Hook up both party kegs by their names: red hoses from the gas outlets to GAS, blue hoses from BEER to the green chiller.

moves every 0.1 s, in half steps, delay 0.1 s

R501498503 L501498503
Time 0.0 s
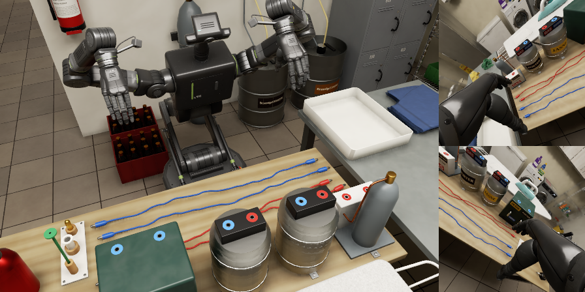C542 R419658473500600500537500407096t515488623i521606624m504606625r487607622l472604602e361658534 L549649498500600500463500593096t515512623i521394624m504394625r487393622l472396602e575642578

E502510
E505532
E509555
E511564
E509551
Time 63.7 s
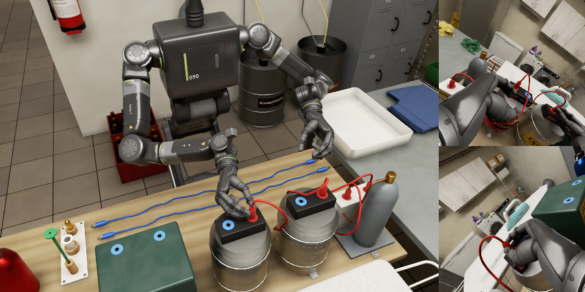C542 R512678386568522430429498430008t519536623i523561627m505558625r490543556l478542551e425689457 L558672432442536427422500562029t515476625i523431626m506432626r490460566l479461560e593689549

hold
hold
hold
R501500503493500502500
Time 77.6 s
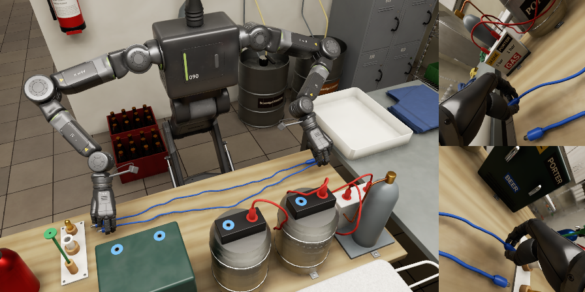C542 R399737417482597484531490405011t514532625i524558625m507558625r490541557l479541552e349650490 L587733484524597492464516592011t514469624i523443625m506442625r490459557l479459552e604668577

R521424482504506478500r500502499 L437426439476486519500
R524426479502506475500 L434432434475484523500r500499499e481558447
R525430477504506472500 L431436431472482526500e472566435
R526432475502508469500 L430436429472482526500e466568429
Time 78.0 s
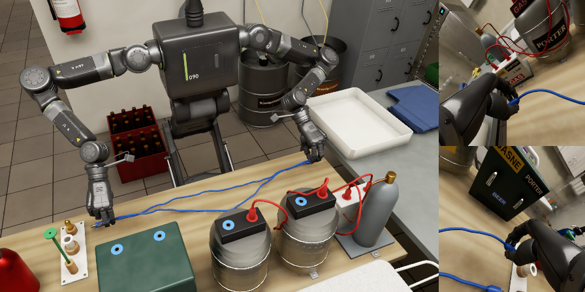C542 R405721414498599486525487404011t514532625i524558625m507558625r490543556l478542551e347642492 L573717471511597477451525584011t514468624i523443626m506442625r490458556l478459551e600680567

R525434473503508467500 L427436430472482526500e456572421
R525434473503508467500 L427434430470482525500e450568414
R527436471503508467500 L428436434470482525500
R526440473503508467500 L429438437470484524500
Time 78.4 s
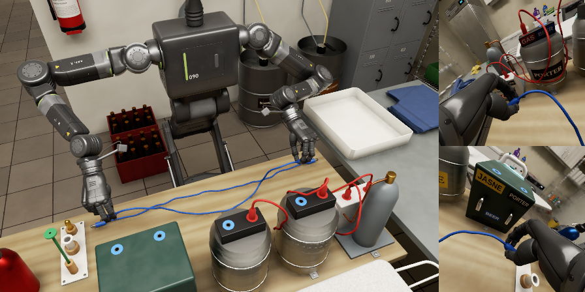C542 R409710409516598488518485403011t514532625i524558625m507558625r490543556l478542551e347640493 L560706458500592462439530573011t514468624i523443626m506442625r490458556l478459551e593690555

R526440473504508465500 L431438437472484526500
R526446475504508465500 L435442437472482526500
R526448475504510465500 L435444437470482525500e425532418
R525452477503510467500 L437448438470482525500e425524423
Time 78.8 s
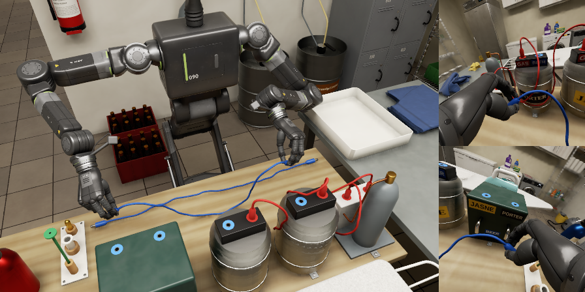C542 R415699404536593489510484402011t514532625i524558625m507558625r490543556l478542551e347640493 L546694446490583445426531559011t514468624i523443626m506442625r490458556l478459551e581700538

R525456477503508467500 L439450438470482525500e423518428
R524460479503508467500 L442450437469482527500e420516432
R523462478504508465500 L441450439470482525500e419510435
R523464478503508467500 L443450440470482525500e418504439
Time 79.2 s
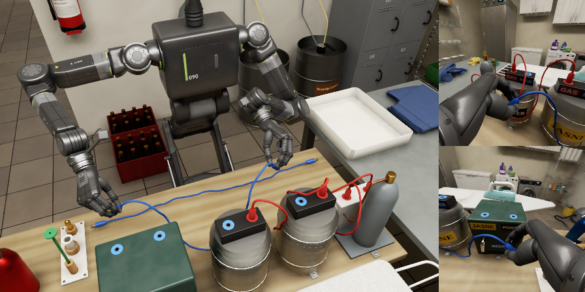C542 R420691400555583488501486401011t514532625i524558625m507558625r490543556l478542551e347642492 L534684433485568428415528544011t514468624i523443626m506442625r490458556l478459551e566704524

R524466479504508465500 L441450439470482525500e415496440
R524468481503508467500 L441450439470482525500e416492445
R524468481503510467500 L439452438470482525500e416486445
R524468481503510467500 L440452436472484526500e427472442
